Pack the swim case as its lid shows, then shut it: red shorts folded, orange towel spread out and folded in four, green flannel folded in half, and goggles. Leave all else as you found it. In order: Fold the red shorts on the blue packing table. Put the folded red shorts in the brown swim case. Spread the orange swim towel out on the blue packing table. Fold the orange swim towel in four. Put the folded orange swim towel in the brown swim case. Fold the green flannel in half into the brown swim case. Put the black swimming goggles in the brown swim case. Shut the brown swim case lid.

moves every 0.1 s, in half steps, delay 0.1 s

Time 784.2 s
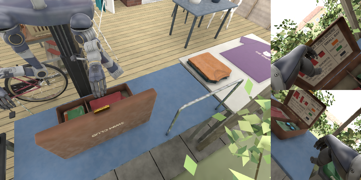C553 R306704372531591471567458439036t515521624i521572625m505572625r488572622l472575610e323699444 L454652360509591460480541589045t515483624i521423626m504423625r487423622l472421609e469683433

L497498500 B500500501
L497498497500502500500 B499499503
L497500495 B499499504
L493498492500502500500 B498498506
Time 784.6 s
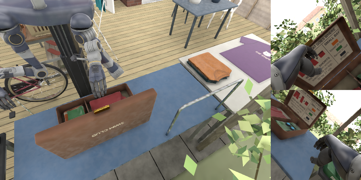C553 R307704372531591472567458439036t515521624i521572625m505572625r488572622l472575610e323699444 L454652360509591460480541589045t515483624i521423626m504423625r487423622l472421609e469683433

L492498488500504500500 B497497508
L490500487500504500500 B497497510
L487498484500504500500 B497497511
L488498480497506500500 B496496512
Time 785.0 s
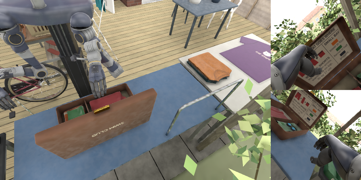C553 R308704372532591473569458441036t515521624i521572625m505572625r488572622l472575610e323699444 L453652360509592461480540589045t515483624i521423626m504423625r487423622l472421609e469682435

L488500477498506499500 B496496514
L485498477500506500500 B496495516
L485498475500508500500 B495495517
L484500472500508500500 B494495518
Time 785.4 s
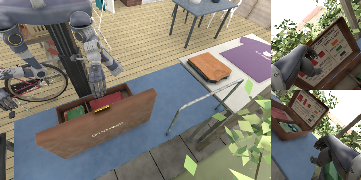C553 R310704370533591474572458444036t515521624i521572625m505572625r488572622l472575610e321699444 L454652360509591461481540589045t515483624i521423626m504423625r487423622l472421609e468681438

L481498469499508502500 B494494519
L482498468499508502500 B494494520
L481498466498508499500 B494494521
L479500465498508499500 B494493522
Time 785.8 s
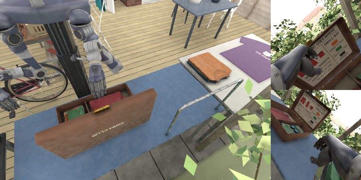C553 R314704369535591476575458449036t515521624i521572625m505572625r488572622l472575610e320699443 L453652360509591460481541589045t515483624i521423626m504423625r487423622l472421609e467679442

L479498465500510500500 B493493522
L478498464500510500500e506484479 B493493523
L478498464497510500500 B493493523
L478498464499510502500 B493493523
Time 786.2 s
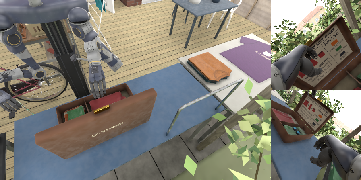C553 R317704368536591479578458454036t515521624i521572625m505572625r488572622l472575610e318699442 L453652360508591460481541589045t515483624i521423626m504423625r487423622l472421609e466676447

L477498461500510500500 B493493524
L479498462498508499500 B493492524
L479500462500508500500 B493492523
L476498463500510500500 B493493523
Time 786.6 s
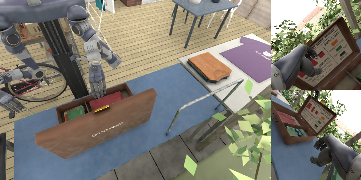C553 R321704367538591482582458460036t515521624i521572625m505572625r488572622l472575610e317699441 L453652360508592461481540589045t515483624i521423626m504423625r487423622l472421609e464674451

L478498464498510499500 B494494523
R500498503 L481498466497510500500 B494493522
L481500466499508502500 B493493521
L481498466500508500500 B493494521
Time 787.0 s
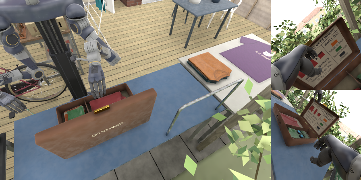C553 R325704367539591484584458466036t515521624i521572625m505572625r488572622l472575610e315699440 L453652359508591460481540589045t515483624i521423626m504423625r487423622l472421609e462671455

L480498471500508500500 B494494520
L481498472500508500500 B495494519
L484498472498506499500e503488484 B495495518
L486500473498506499500 B495495516
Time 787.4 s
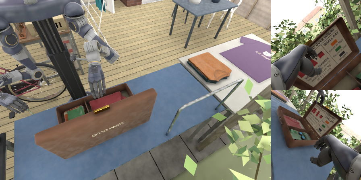C553 R328704366540591487586458471036t515521624i521572625m505572625r488572622l472575610e314699439 L453651359509591460481541589045t515483624i521423626m504423625r487423622l472421609e460668458

L486500479500506500500 B496495515
L485498480499506502500 B496496514
L490498481499506502500 B496497512
L491498485 B497497510
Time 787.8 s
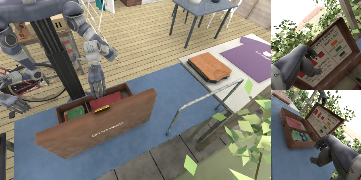C553 R330704366540591488587458475036t515521624i521572625m505572625r488572622l472575610e313699439 L453652359508591460481540589045t515483624i521423626m504423625r487423622l472421609e458667461

L492498488498502499500 B498497509
L493500489498504499500 B498498507
L495500493 B498498505
L497498497 B499499504
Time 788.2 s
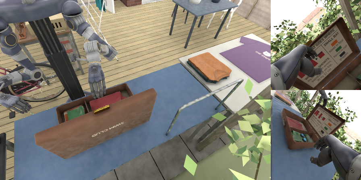C553 R331704366541591489588458477036t515521624i521572625m505572625r488572622l472575610e313699438 L453652359508591460481541589045t515483624i521423626m504423625r487423622l472421609e457666462

L496498499500500500500
hold
hold
hold
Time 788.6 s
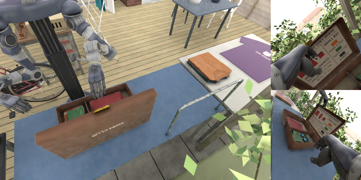C553 R332704366541591489588458477036t515521624i521572625m505572625r488572622l472575610e313699438 L453652359508591460481541589045t515483624i521423626m504423625r487423622l472421609e457666462

hold
hold
R499490502e498490499 L499490502e500490500
R499474502e498476499 L499474502e500474500
R499460502e500464497 L499460502e500462497
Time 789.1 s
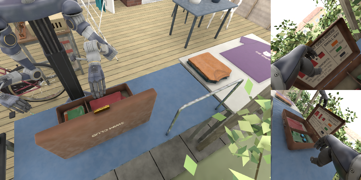C553 R332701366541591489588458477036t515521624i521572625m505572625r488572622l472575610e313696438 L453649359508591460481541589045t515483624i521423626m504423625r487423622l472421609e457663462

R500450503e499460494 L499450504e501454496
R500450503e499460494 L499448504e502452494
R499458502e500460497 L499456502e500458497
R499460502e498460499 L499460502e498460499
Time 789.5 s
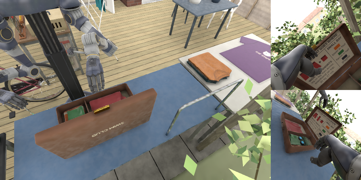C553 R332691366541591489588458477036t515521624i521572625m505572625r488572622l472575610e313687437 L453638359508591460481541589045t515483624i521423626m504423625r487423622l472421609e457653461

R499460502e498460499 L499460502e500460500
R499460502e500460500 L500460503e500460500
R500470503e502460504 L500470503e497466503
R500486503e501472506 L499484504e496480505
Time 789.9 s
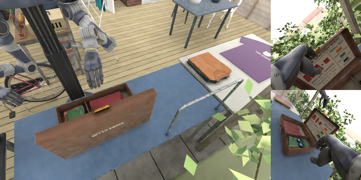C553 R332683366541591489588458477036t515521624i521572625m505572625r488572622l472575610e313678438 L453630359508591460481541589045t515483624i521423626m504423625r487423622l472421609e457645461

L497496503
hold
hold
hold
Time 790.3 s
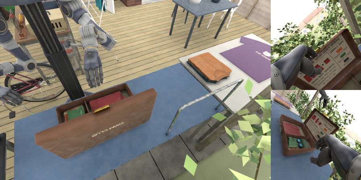C553 R332683366541591489588458477036t515521624i521572625m505572625r488572622l472575610e313677438 L453630359508591460481541589045t515483624i521423626m504423625r487423622l472421609e457644462

L508490478506494502500t500497500i500503500m500502500r500502500l500503500
L515484453512490504500t500495499m500501500r500504500l500504500
R497498500 L517484444513488506500t501482496i500510498m500504499
L517486447513488506500t500498500i500503500m500500501
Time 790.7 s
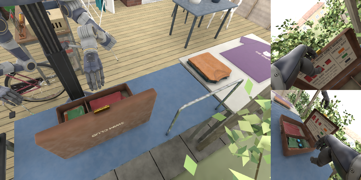C553 R332682366541591489588458477036t515521624i521572625m505572625r488572622l472575610e313677438 L456628351508594467474533591035t515476623i521428625m504425625r487427622l472424609e457636453

L516490451515488504500t501486497i500509498m500505499
L517492454515488504500t500507502i500497501m500502501
L517494454512488504500
L517498454511490506500
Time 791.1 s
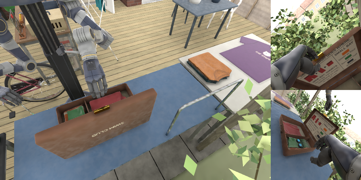C553 R332682366541591489588458477036t515521624i521572625m505572625r488572622l472575610e313677438 L460627340506598479465521591031t515475624i521430625m504428625r487427622l472425609e454624441

L517500454511490506500
L516502459509490505500
L514504467509490505500
L512506476509490505500
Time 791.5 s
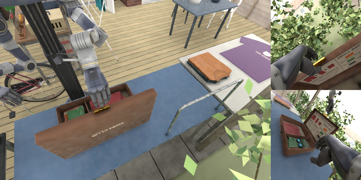C553 R332682366541591489588458477036t515521624i521572625m505572625r488572622l472575610e313677438 L463628330502599488457511590035t515478624i521428626m504428626r487427622l472425609e447613432

L506510487507494503500
L504514495503498503500
L504520498503500503500
L503524500
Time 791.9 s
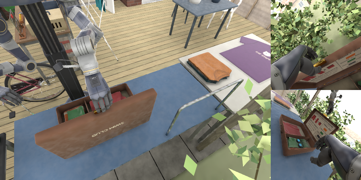C553 R332682366541591489588458477036t515521624i521572625m505572625r488572622l472575610e313677438 L464632328499600493455506589035t515478624i521428626m504428626r487427622l472425609e444610428

L500520500
L499518502
L500516503500500500500
L500514503
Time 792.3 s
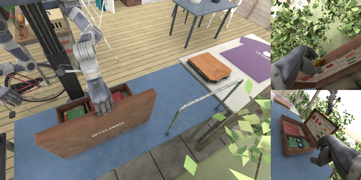C553 R332682366541591489588458477036t515521624i521572625m505572625r488572622l472575610e313677438 L465636327499600494455505589035t515478624i521428626m504428626r487427622l472425609e443612428

L499508504
L499502504
hold
hold
hold
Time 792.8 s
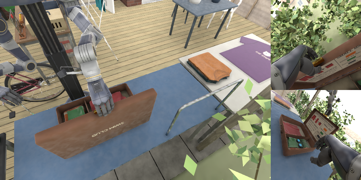C553 R332682366541591489588458477036t515521624i521572625m505572625r488572622l472575610e313677438 L465637327499600493455505589035t515478624i521428626m504428626r487427622l472425609e443612428

hold
L499498504
L499498507
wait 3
L500502503t500495500i500506500m500506500r500505500l500505500
L500502503500498500500
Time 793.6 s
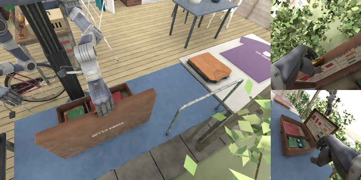C553 R332682366541591489588458477036t515521624i521572625m505572625r488572622l472575610e313677438 L465637328499600493455505589035t515478624i521428626m504428626r487427622l472425609e444613429

L500502503t500495500i500506500m500506500r500505500l500505500
Lt500496500i500506500m500506500r500505500l500505500
L499500504t500496500i500506500m500506500r500505500l500505500
Lt500496500i500506500m500506500r500505500l500505500
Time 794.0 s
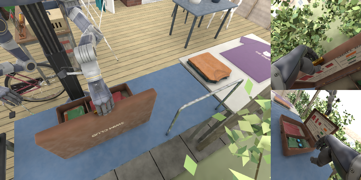C553 R332682366541591489588458477036t515521624i521572625m505572625r488572622l472575610e313677438 L465638328499600494454505588021t515472624i521436626m504436626r487434622l472432609e443613429

Lt500496500i500506500m500506500r500505500l500505500
Lt499496500i500506500m500506500r500505500l500505500
Lt499496500i500507499m500501499r500505500l500505500
Lt500496500i500501499r500505500l500505500
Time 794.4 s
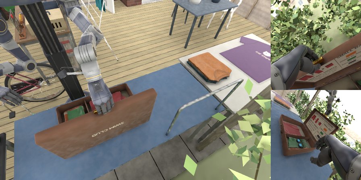C553 R332682366541591489588458477036t515521624i521572625m505572625r488572622l472575610e313677438 L465638328499600494454505589009t515467624i521443626m504443626r487441622l472438609e443613429

Lt500499499i500502499m500502499r500506500l501506500
Lt501491497i500507498m500505499r500508500l501508500
Lt502483494i499512496m500507498r500503499
Lt503477491i499513495m500506497r501505498
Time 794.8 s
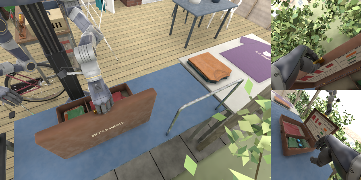C553 R332682366541591489588458477036t515521624i521572625m505572625r488572622l472575610e313677438 L465638328499600494454505589006t515467624i521446625m504445625r487446623l472446609e443613429

Lm500505498r501505498l501501500
Lt502477491r501504498l501502499
hold
Lr501505498
Lr500504498
L494498511498498499500
L488498521495498496500e520522519
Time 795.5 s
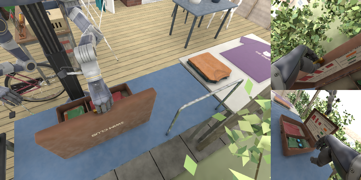C553 R332682366541591489588458477036t515521624i521572625m505572625r488572622l472575610e313677438 L465638328499600494454505589005t515466624i521446625m504446625r487445622l472447609e444614429

L484496533493500497500
L479498542490500497500
L475498549488498496500
L471500554487498494500
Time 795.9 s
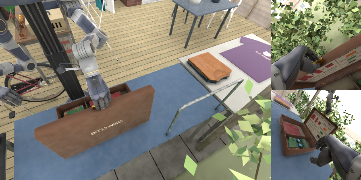C553 R332682366541591489588458477036t515521624i521572625m505572625r488572622l472575610e313677438 L461638335503599487454513588005t515466624i521446625m504445625r487445622l472447609e451624438

L469502557485500493500
L466504560486500491500
L466508560485500493500e511552550
L468510559485500493500
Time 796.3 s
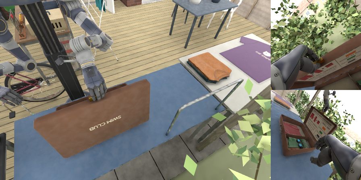C553 R332682366541591489588458477036t515521624i521572625m505572625r488572622l472575610e313677438 L455639347509597476455525586005t515466624i521446625m504446625r487445622l472447609e454638450

L468514559485500493500
L466516558485500493500
L467518556486500491500
L467520556486500491500i499511496l503501499
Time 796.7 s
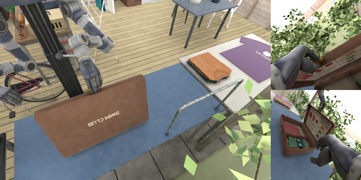C553 R332682366541591489588458477036t515521624i521572625m505572625r488572622l472575610e313677438 L449642360515592464457538582005t515466624i521446625m504446625r487445622l472447609e452651462

L467524556485500493500e471552561
L469526554485500493500
L467528553486500491500l501500500
L467532553486500491500r501505498l500499500
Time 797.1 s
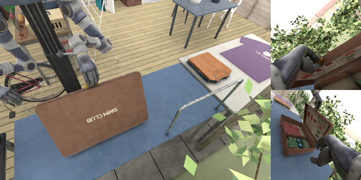C553 R332682366541591489588458477036t515521624i521572625m505572625r488572622l472575610e313677438 L443647372520586454460550577005t515466624i521447625m504446625r487445622l473447609e442664477

L468534552486500491500
L471536549488500493500e382554582
L475530537489502494500e379538564
L481512520491502495500e423518538
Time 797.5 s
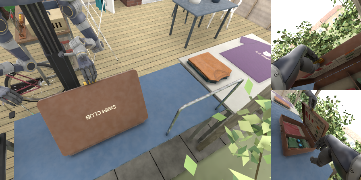C553 R332682366541591489588458477036t515521624i521572625m505572625r488572622l472575610e313677438 L437654382525580445463560571005t515466624i521447625m504446625r487446622l473446609e417675494

L484506513493500497500e521492535
L486514517495500496500e572476545
L488522524497500497500e556476548
L485528531494500495500e544474554
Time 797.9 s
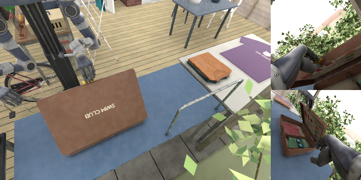C553 R332682366541591489588458477036t515521624i521572625m505572625r488572622l472575610e313677438 L434656385527576441464565567005t515466624i521447625m504446625r487446622l473446609e424672503

L481536536491500492500e546468563
L481538536489500494500e546464558
L484536533491500495500e540464543
L488524521494502498500e527476524
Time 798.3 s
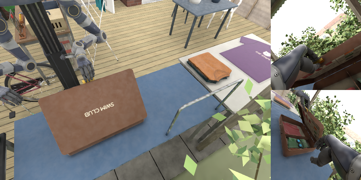C553 R332682366541591489588458477036t515521624i521572625m505572625r488572622l472575610e313677438 L431663393531569435468572562005t515466624i521447625m504446625r487446622l473446609e434664516

L495510509
hold
hold
hold
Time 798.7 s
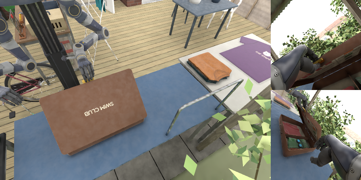C553 R332682366541591489588458477036t515521624i521572625m505572625r488572622l472575610e313677438 L430665394531568433469573560005t515466624i521447625m504446625r487446622l473446609e435663517

hold
L500500497 B499501500
L498500493 B498502500
L496502492 B496503500
L498502490 B495504500
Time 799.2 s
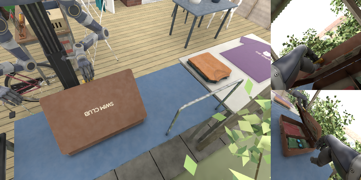C553 R332682367541591489588458477036t515521624i521572625m505572625r488572622l472575610e313677439 L430665394531568434469573561005t515466624i521447625m504446625r487446622l473446609e435664517

L497500487 B495504500
L497500485 B494505500
L495500481 B493506500
L494500479 B492507500
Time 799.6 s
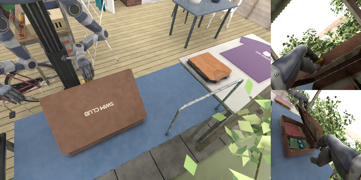C553 R332682370541591489588458477036t515521624i521572625m505572625r488572622l472575610e314677442 L430665394531568434469573561005t515466624i521447625m504446625r487446622l473446609e433666517

L495500478 B492507500
L493500477 B491508500
L493500474 B490508500
L493500474 B489508500
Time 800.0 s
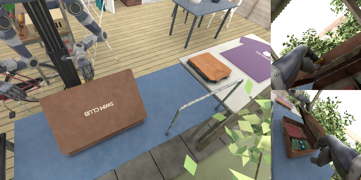C553 R333682375541591489588458477036t515521624i521572625m505572625r488572622l472575610e315677448 L430665394531568434468573561005t515466624i521447625m504446625r487446622l473446609e429670517

L491500472 B489509500
L490500471 B489510500
L490500471 B489510500
L491500470 B489509501
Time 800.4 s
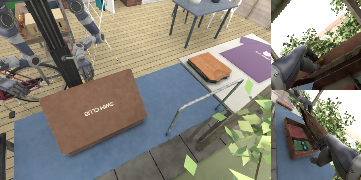C553 R334682382541591489588458477036t515521624i521572625m505572625r488572622l472575610e316677454 L430666394531568434468573561005t515466624i521447625m504446625r487446622l473446609e422674518

L491498470e430518472 B489509501
L491500470e416516473 B488510500
L491500470 B488510500
L490500474 B489509500
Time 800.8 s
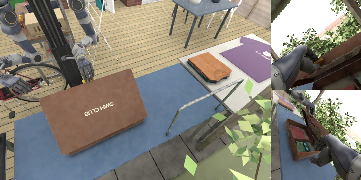C553 R335682388541591490588458477036t515521624i521572625m505572625r488572622l472575610e317677461 L430666394531568434468573561005t515466624i521447625m504446625r487446622l473446609e405677518

L490500474 B490509500
L491498472 B490509500
L493498474 B490508500
L493498477 B491507500
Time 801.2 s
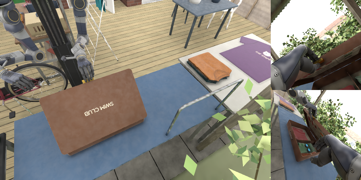C553 R336682394541591489588458477036t515521624i521572625m505572625r488572622l472575610e317677467 L430666395531569434468573561005t515466624i521447625m504446625r487446622l473446609e390676517

L492498478 B491507500
R499500502 L492498478 B492507500
L491498482 B493506500
L491498485 B494505500
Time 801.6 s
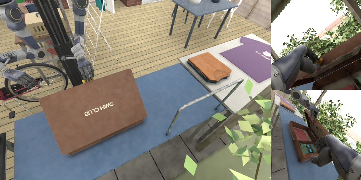C553 R337682399541591489588458477036t515521624i521572625m505572625r488572622l472575610e318677471 L430666395531568434468573561005t515466624i521447625m504446625r487446622l473446609e386674516

L493498487 B495504500
L493496489 B496504500
L493496492t503477491i499509496r501505498l499499500 B497503500
L494498495 B498502500
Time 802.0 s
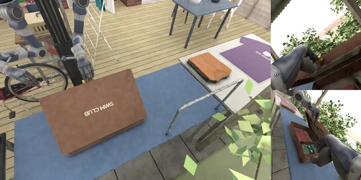C553 R337682402541591489588458477036t515521624i521572625m505572625r488572622l472575610e319677474 L430666395531568434468573561005t515466624i521447625m504446625r487446622l473446609e384673516

hold
L496498499
hold
hold
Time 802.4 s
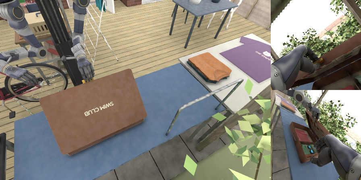C553 R338682403541591489588458477036t515521624i521572625m505572625r488572622l472575610e319677474 L430666395531568434468573561005t515466624i521447625m504446625r487446622l472445609e384673516

hold
R499502502 L499498502500500500500
R499506502e500508500 Le500508497
R499514502e500516500 Le501516493
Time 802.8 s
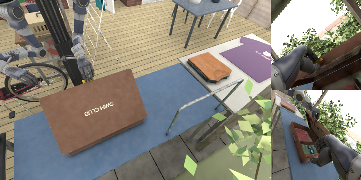C553 R337683403541591490588458477036t515521624i521572625m505572625r488572622l472575610e319678474 L430666395531568434468573561005t515466624i521447625m504446625r487446622l472445609e384674516

R499520502e500524500 Le500522490
R500526503e500530500 L499496502e497526487
R502532501e500534500 Le497530485
R500536500e498538499 Le497532482
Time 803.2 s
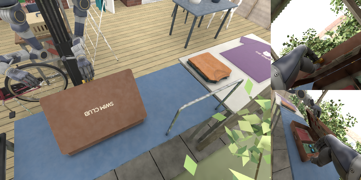C553 R338689403541591490588458477036t515521624i521572625m505572625r488572622l472575610e319684474 L430666395531568434469573561005t515466624i521447625m504446625r487447622l472445609e384680513

R499536502e498540499 Le494534479
R499536502e500538500 Le494532479
R500534503e500536500 L499498502e492528481
R500530503e500532500 Le492524481
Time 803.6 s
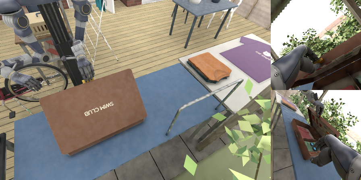C553 R338698403541591490588458477036t515521624i521572625m505572625r488572622l472575610e319692474 L430666395531568434468573561005t515466624i521447625m504446625r487446622l472445609e383687509

R499526502e501526498 Le493520484
R499520502e501520498 Le494514488
R500512503e500512500 L499500502
hold
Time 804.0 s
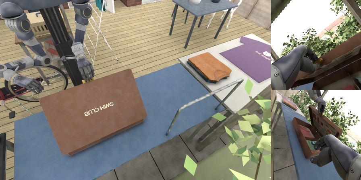C553 R338702403541591490588458477036t515521624i521572625m505572625r488572622l472575610e319697474 L430666395531568434469573561005t515466624i521447625m504446625r487446622l472445609e382690507

hold
hold
hold
L499498502e485494496
Le464484491
